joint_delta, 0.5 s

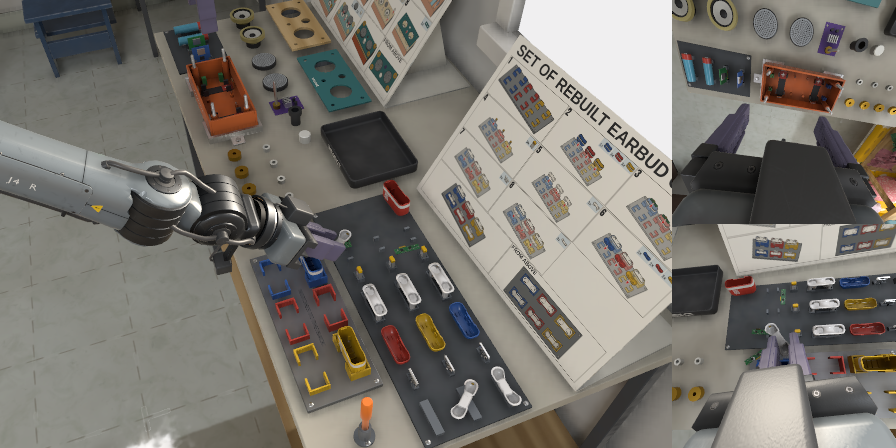R joints -40 -9 9 100 -11 -14 -12, 289 -238 839, 73 4 -69, 10 -99 5, 17. L joints -33 -1 2 126 11 -93 -13, 240 270 945, 0 0 -100, 0 -100 0, 94. Torso joints 626. Base. Camera 87 -785 1552, 24 61 -75, 93 -36 0

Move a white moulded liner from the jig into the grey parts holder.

R595504296403771531486495
